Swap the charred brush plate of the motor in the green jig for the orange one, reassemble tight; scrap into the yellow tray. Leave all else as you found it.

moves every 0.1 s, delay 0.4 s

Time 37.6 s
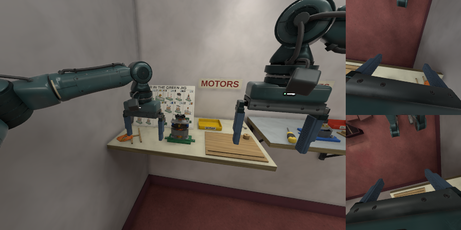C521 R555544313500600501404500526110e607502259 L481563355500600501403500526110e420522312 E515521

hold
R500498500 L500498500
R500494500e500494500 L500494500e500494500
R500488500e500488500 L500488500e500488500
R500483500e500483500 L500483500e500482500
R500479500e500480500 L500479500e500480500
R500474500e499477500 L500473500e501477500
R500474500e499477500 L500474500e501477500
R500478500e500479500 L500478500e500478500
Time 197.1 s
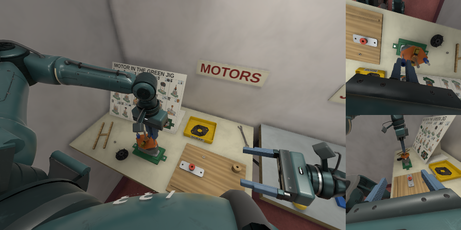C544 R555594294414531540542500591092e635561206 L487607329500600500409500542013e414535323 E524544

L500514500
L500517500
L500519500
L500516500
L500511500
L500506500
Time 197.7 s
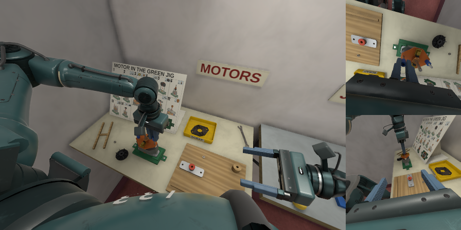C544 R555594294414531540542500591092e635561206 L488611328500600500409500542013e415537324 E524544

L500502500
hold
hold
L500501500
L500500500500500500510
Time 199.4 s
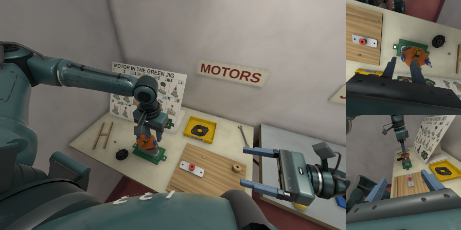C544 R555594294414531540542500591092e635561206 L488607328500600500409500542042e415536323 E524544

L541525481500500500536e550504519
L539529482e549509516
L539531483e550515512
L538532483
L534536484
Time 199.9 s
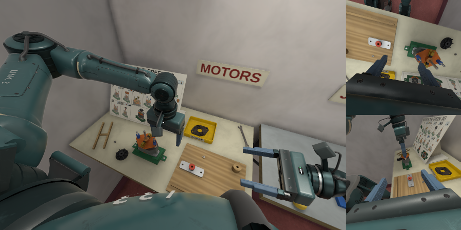C544 R554594294414531540542500591092e635561206 L503605321499600500409499542087e427533329 E524544

L529536487
L517533492
L506525497501499499500
L501513499
L500504500
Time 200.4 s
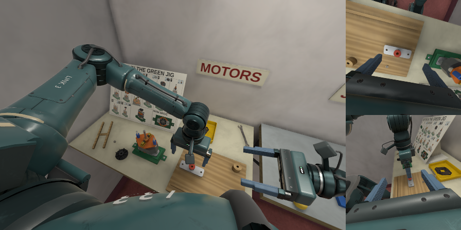C544 R554593294414531540542500591092e635561206 L523623312499600499409499542110e454541335 E524544

hold
L500500500
L500501500
L500505500
L500510500
L500513500
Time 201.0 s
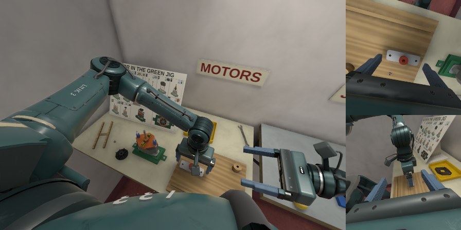C544 R555593294414531540542500591092e635561206 L526632311500600500409500541110e461548335 E524544

L500514500e503505499
L500511501
L500507500
L499504500
hold
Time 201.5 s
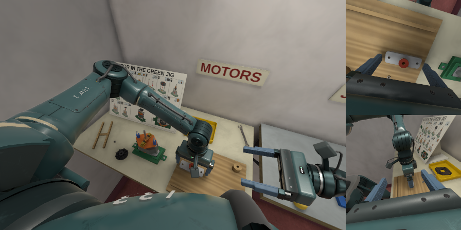C544 R555593294414531540542500591092e635561206 L526636311500600500409500541110e461551335 E524544

hold
L500499500500500500460
L500500500500500500460
L500500500500500500460
L500500500500500500460
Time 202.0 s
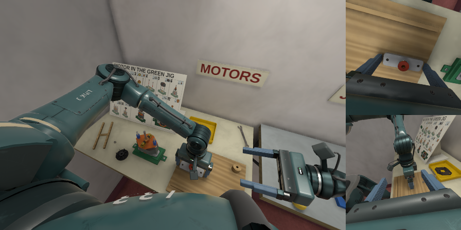C544 R554594294414531540542500591092e635561206 L526640311500600500409500541110e462553335 E524544

L500498500500500500490
L500489500500500500490
L498478501500500500490
L489467505
L478459510
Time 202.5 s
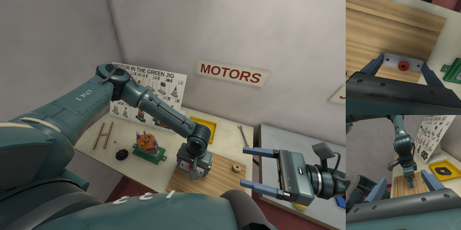C544 R554594294414531540542500591092e635561206 L526640311500600500409500541099e462553335 E524544

L470458513e460470499
L466461515
L464462516
L463463517
L462467518
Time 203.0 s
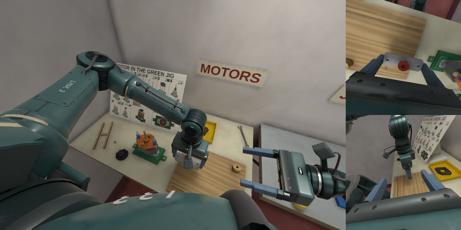C544 R555594294414531540542500591092e635561206 L519624314500600500409500541099e454545335 E524544

L459470519
L456475519
L456480520
L463490517
L472501513
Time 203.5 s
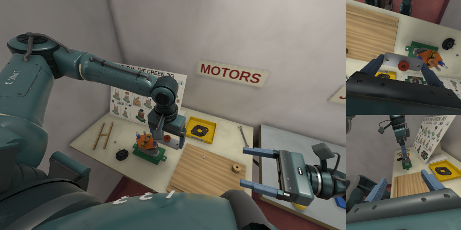C544 R555594294414531540542500591092e635562206 L501606322500600500409500541099e428534330 E524544

L484511508e488503491
L493515504
L499510501500500500500
hold
hold
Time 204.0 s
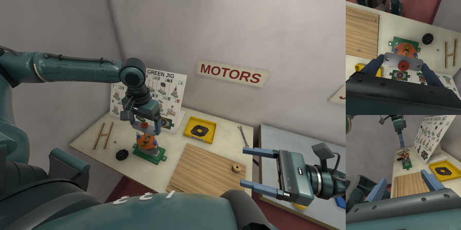C544 R555594294414531540542500591092e635562206 L480599332500600500409500541099e407535318 E524544

hold
L500502501
L499506501
L499511501
L500515500
L500519500
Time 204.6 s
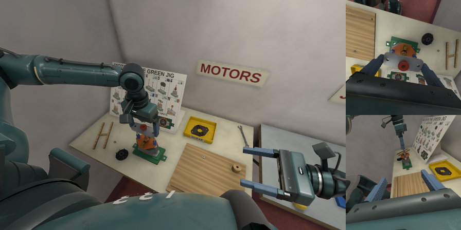C544 R555594294414531540542500591092e635561206 L479602332500600500409500541099e406535317 E524544

L500520500
L500517500
L500511500
L500505500
hold
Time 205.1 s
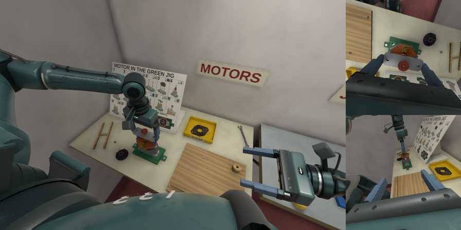C544 R555594294414531540542500591092e635561206 L479610332499600500409500541099e407537318 E524544

hold
hold
L500500500499500500511
hold
L500500500
hold
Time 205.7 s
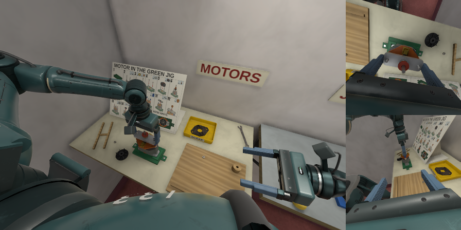C544 R555594294414531540542500591092e635561206 L479614332499600500409499541099e407539319 E524544

L500498500
L500489500
L501479500500501500460
L505470499501503500460
L511468498500504500460e505486503
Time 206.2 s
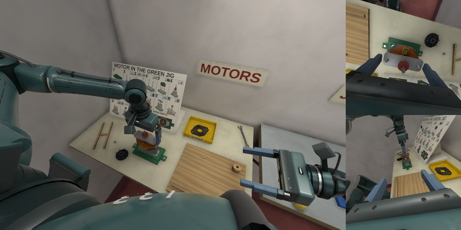C544 R554594294414531540542500591092e635561206 L479614332499600499409500541110e407539319 E524544

L525479497500504500460e522486514
L539495496500504500460e536489523
L547509495500505500460
L549518494500505500460
L548524493500505500460
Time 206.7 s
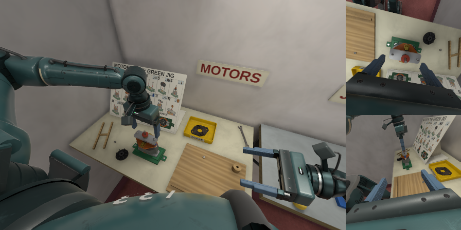C544 R555594294414531540542500591092e635561206 L481602332500600500410500545089e408535319 E524544

L547527493500505500466
L546528494500504499500e552511512
L546529494500504499500
L546529494500505499500
L545529495500505499500
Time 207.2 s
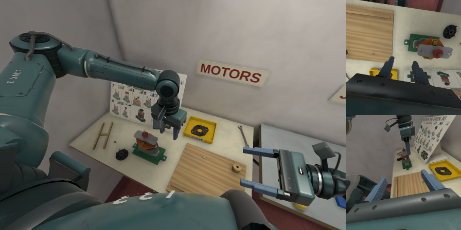C544 R554594294414531540542500591092e635561206 L505607329499600500415499552044e432534331 E524544

L542532495501505499500
L536534496501505500500
L522532497500504500500
L509526499500503499500e513513496
L501515501
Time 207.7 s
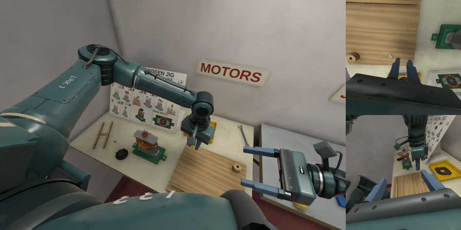C544 R555593294414531540542500591092e635561206 L530622325499600499420500560019e460542335 E524544

hold
hold
hold
L500503500500499500500
L501506500
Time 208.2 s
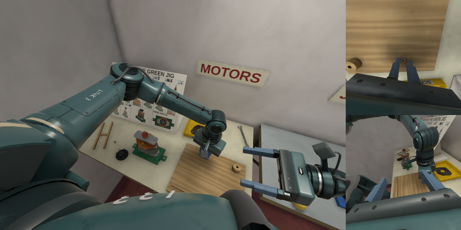C544 R555594294414531540542500591092e635561206 L541637324500600500424500565019e473552333 E524544

L501506500
L500503500500500500481
hold
hold
hold
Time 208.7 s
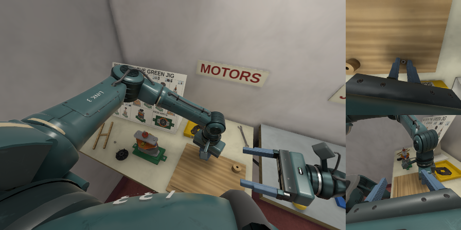C544 R554594294414531540542500591092e635561206 L541639324500600500423500564019e473553333 E524544

L500499500500499500500
L499491500500496500500
L497480500500491500500
L487471501500479500500
L475467502500469501500
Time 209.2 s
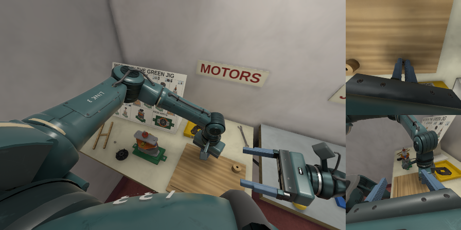C544 R555594294414531540542500591092e635561206 L541640324500600500423500564009e473553333 E524544

L464468503500465501500e461477506
L457473504500466500500e454480503
L454475503500465500500e451483499
L455475503500465501500e453483495
L455475503499465501500
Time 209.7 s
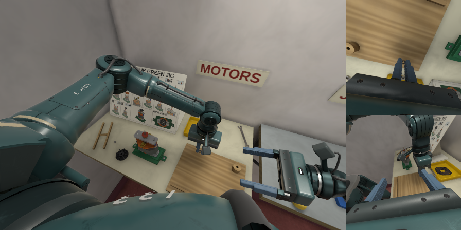C544 R555594294414531540542500591092e635561206 L533626324500600500405500533009e465547335 E524544

L456474504499466501500
L455474504500466501500
L456477503500466501500
L463485503500467500500e459494481
L471495502500470500500
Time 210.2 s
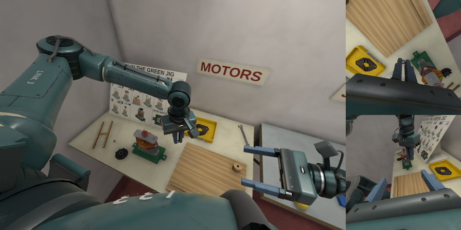C544 R555592294414531540542500591092e635561206 L509611326500600499405500468009e439536333 E524544

L482508501500477501500
L492516501500483501500
L498512501500491501500
L500504500500497500500
hold
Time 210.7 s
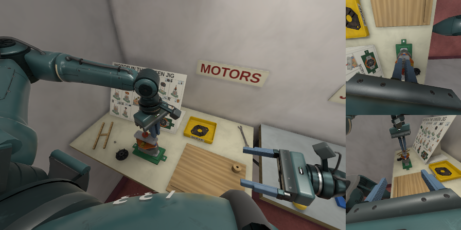C544 R555594294414531540542500591092e635561206 L489605328501600500440500420009e416534324 E524544

hold
L500501501
L499503501
L499505500
L500506500
L500507500
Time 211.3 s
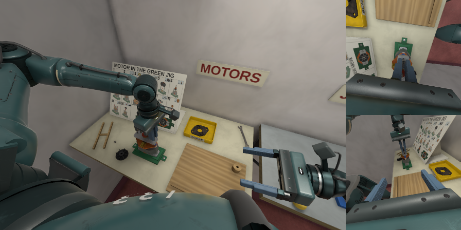C544 R554594294414531540542500591092e635561206 L488608328500600500449500414009e414536323 E524544

L500505500500504500500
L500503500500524500500
L500502501500546500500e502499501
L500502501500556500500
L500502501500558500500
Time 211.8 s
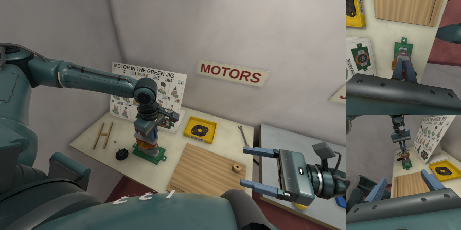C544 R555594294414531540542500591092e635561206 L488611328500600500449500414009e414537323 E524544

L500502501500559499500e500498500
L500502501499559499500
L500502501500560500500
L500502501500560500500e502499501
L500502501500559500500
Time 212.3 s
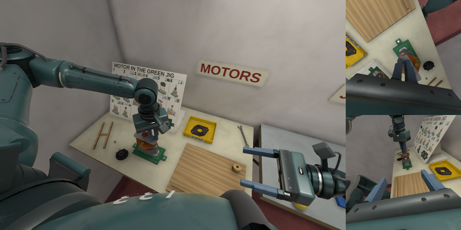C544 R554594294414531540542500591092e635561206 L488611328500600500403500474009e415537324 E524544

L500502501500559499500
L500502500500559499500e501498500
L500502500500559499500
L500502501500559500500
L500502500500559500500e500499500
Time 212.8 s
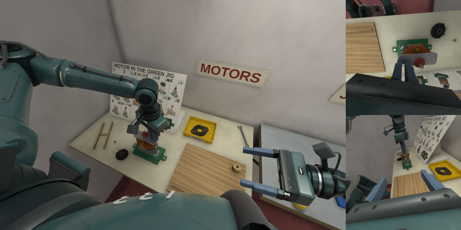C544 R555594294414531540542500591092e635561206 L488611328499600500432500574009e415536324 E524544

L500502500500559499500
L500502500500559499500
L500502500499559500500e501498501
L500502500500559500500
L500502500500559499500
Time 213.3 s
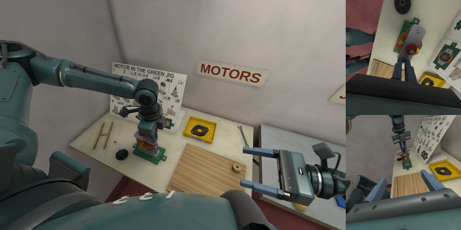C544 R555594294414531540542500591092e635562206 L488611328500600501524500597009e416536324 E524544

L499502500499559499500e499498499
L500501500499559499500
L500501500500559500500
L500501500500559499500e501499500
L500501501500555499500
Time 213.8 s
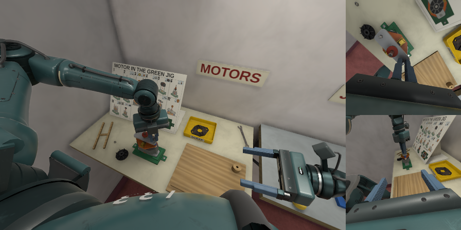C544 R555594294414531540542500591092e635561206 L488611328500600501599500513009e415535324 E524544

L500501500500534500500
L500501500500513500500
hold
hold
L500501500500499500510
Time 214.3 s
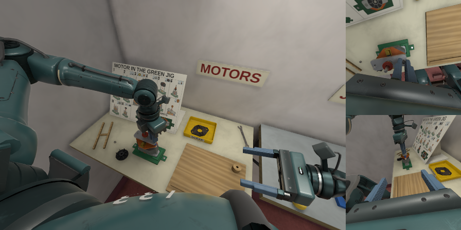C544 R555594294414531540542500591092e635561206 L488611328500600500559500419009e415534324 E524544

L500501500499499500508
hold
hold
L500500500501496500500
L500500501501476500500
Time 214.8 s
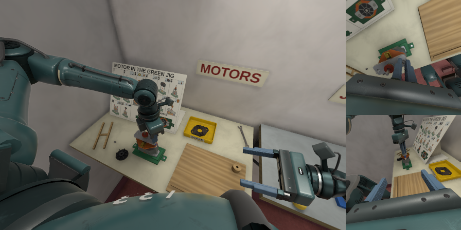C544 R555594294414531540542500591092e635561206 L488611328500600500549500413011e415534324 E524544

L500500500500455500500e498499499
L500500500500444500500
L500499500500442501500
L500500500500441501500e501500501
L500500500500442500500
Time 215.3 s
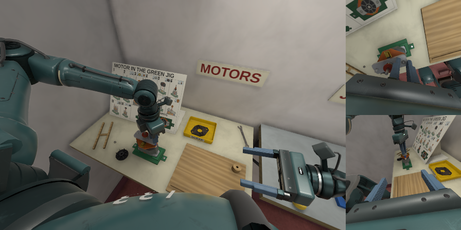C544 R554594294414531540542500591092e635561206 L488612328500600500562500421017e415535324 E524544

L500500500500442500500
L500500500500441501500e502500501
L500500501500441501500
L500500500500442501500
L500500500500442501500e501501501
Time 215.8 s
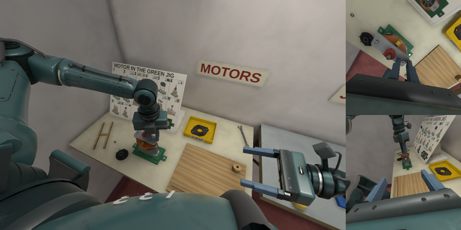C544 R555594294414531540542500591092e635561206 L488611328500600500599499516017e415535324 E524544

L500500500501441500500
L500500500501441500500
L500500500500441500500e501500500
L500500500500442501500
L500500500500442501500
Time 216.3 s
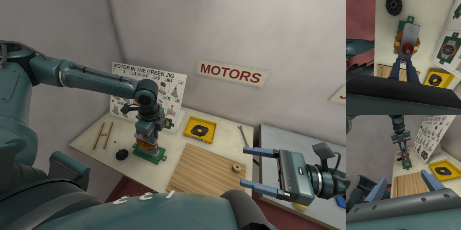C544 R555594294414531540542500591092e635561206 L488612328499600500532500595017e415536324 E524544

L500500500500442500500e498500499
L500499501500441500500
L500499500500441500500
L500500500500442501500e498500500
L500501500500442501500
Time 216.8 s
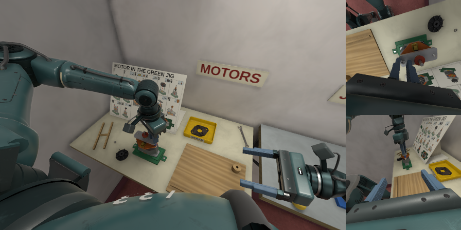C544 R554594294414531540542500591092e635562206 L488612328499600500430499572017e415537324 E524544

L500500500500441500500
L500500500500442500500e498500499
L500500500500446500483
L501500500500466501500
hold
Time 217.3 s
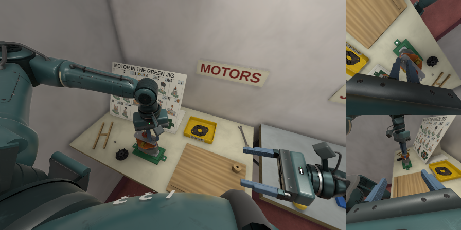C544 R555594294414531540542500591092e635561206 L488611328499600500404499470017e415537324 E524544

L500500500500498500500
L500500500500504499500
L500500500500524499500
L500500500500546500500e502496501
L500500500500557500500
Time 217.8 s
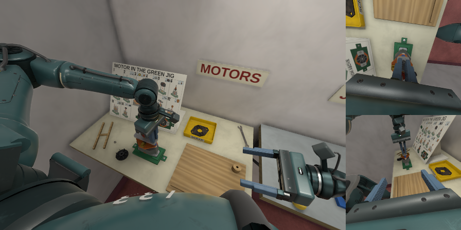C544 R555594294414531540542500591092e635561206 L488612328500600499449499414009e415537324 E524544

L500500500500558499500
L500500500500559499500
L500500500500558500500e502498501
L500500500500558500500
L499500500500558499500
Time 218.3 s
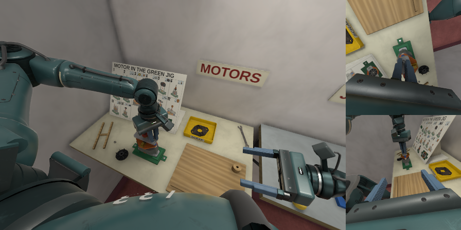C544 R554594294414531540542500591092e635561206 L488611328500600499411499454009e415536324 E524544

L499500500500558499500e499497499
L499500500500558500500
L499500500500559500500
L499500501500558500500
L499500501500558500500e500497500
